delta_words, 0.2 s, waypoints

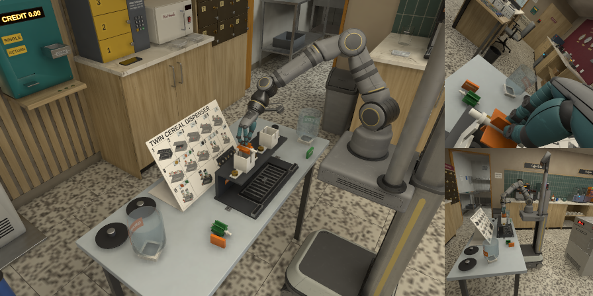R 77 634 942, -9 98 -20, -70 -20 -69, 0, tips 12 32 104, 18 42 105, 3 45 105. Base. Camera 887, -1 57 82, 100 1 0

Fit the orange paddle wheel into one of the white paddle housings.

R left 1 down 12 tipaway 0t502512496i499496498m500497498
